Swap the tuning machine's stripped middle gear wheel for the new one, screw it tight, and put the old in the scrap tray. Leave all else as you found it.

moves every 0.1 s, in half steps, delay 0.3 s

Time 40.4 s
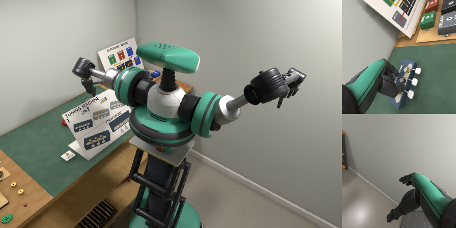C539 R654668495499600500549501587096t515488623i521606624m504606625r487607622l472604602e591598412 L372757613500600500519500402006t515469624i515438625m506456571r490460563l479460557e396654529

Lm500500501l501500501
Lt500501501m500500501r500500501
L500500500m500500501l500501501
Lt500497500i500504500
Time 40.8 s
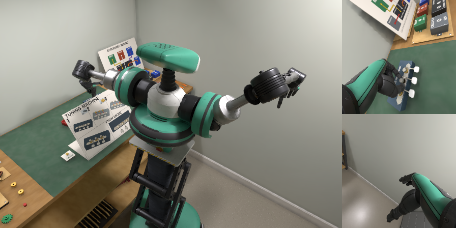C539 R654669495499600500549501587096t515488623i521606624m504606625r487607622l472604602e591598412 L373757613500600500509500400008t515469624i515436625m507457573r490460565l479460559e396657527

L501500502500498500500t500495500
Lt500495500i500504500
L502498499500496500500t500496500i500499500
L502498499500496500500t500496500
L500500500500494500500t501497499i501504499
L500500500500490500500t501492497i502511497m500500498r500500498l501499498
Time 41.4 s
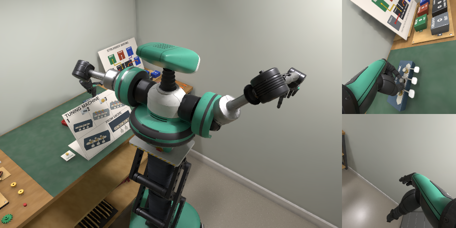C539 R654669495499600500549501587096t515488623i521606624m504606625r487607622l472604602e591598412 L373757613500600500511500401002t515465624i515439626m507457574r490460566l478461559e396657528

L500500500500482500500t502485494i503517494m500500497r500500497
L499500498500478500500t501484494i502517494m500500497l501499497
L499498498500476500500t502485494m500500497r500500497e507482510
L502498499500476500500m500500497r500500497l500500498
